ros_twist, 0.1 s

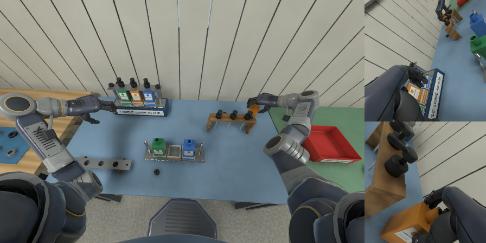R 650 -387 99, 33 7 -94, 46 86 22, 52, tips 15 13 125, 24 81 126, 7 80 125, -10 40 66, -21 39 59. L 448 350 226, 32 -11 -94, -52 81 -27, 71, tips 15 -4 124, 24 -89 125, 6 -89 125, -10 -40 66, -22 -39 60. Base. Camera 108 4 661, 60 3 -80, 5 -100 0

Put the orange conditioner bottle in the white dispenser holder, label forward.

right_twist: {linear: {x: 0.000, y: 0.000, z: 0.000}, angular: {x: 0.00, y: 0.00, z: 0.00}}
right_gripper: {position: 0.047}
right_thumb: {thumb_x: 0.000, thumb_y: -0.092, thumb_z: 0.000}
right_index: {index_x: 0.000, index_y: 0.030, index_z: 0.000}
right_middle: {middle_x: -0.010, middle_y: 0.080, middle_z: 0.001}
right_ring: {ring_x: 0.000, ring_y: 0.000, ring_z: 0.000}
right_little: {little_x: 0.000, little_y: 0.000, little_z: 0.000}
left_twist: {linear: {x: 0.000, y: 0.000, z: 0.000}, angular: {x: 0.00, y: 0.00, z: 0.00}}
left_gripper: {position: 0.071}
left_thumb: {thumb_x: 0.000, thumb_y: 0.000, thumb_z: 0.000}
left_index: {index_x: 0.000, index_y: 0.000, index_z: 0.000}
left_middle: {middle_x: 0.000, middle_y: 0.000, middle_z: 0.000}
left_ring: {ring_x: 0.000, ring_y: 0.000, ring_z: 0.000}
left_little: {little_x: 0.000, little_y: 0.000, little_z: 0.000}
cmd_vel: {linear: {x: 0.000, y: 0.000}, angular: {z: 0.00}}
